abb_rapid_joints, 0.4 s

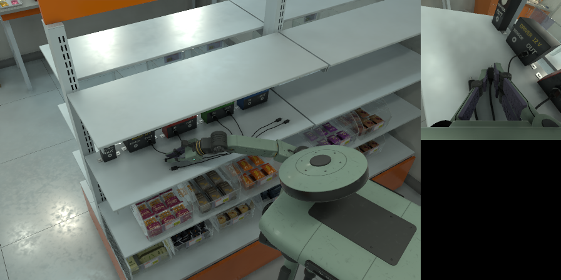R joints 77 96 -69 120 -92 50 -2, 784 -12 41, 73 41 -55, 64 -70 33, 12. Torso joints 598. Base. Camera -132 809 1251, 48 -57 -67, -76 -65 1
MoveAbsJ [76.6,96.2,-69.5,119.7,-92.3,50.3,-1.6], vmax, fine, tool0;
g_MoveTo 11.7;
Set_torso [597.9];
Set_base [0.0,0.0,0.0];

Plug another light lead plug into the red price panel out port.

MoveAbsJ [80.6,100.3,-65.9,120.0,-93.8,54.0,16.3], vmax, fine, tool0;
g_MoveTo 0.0;
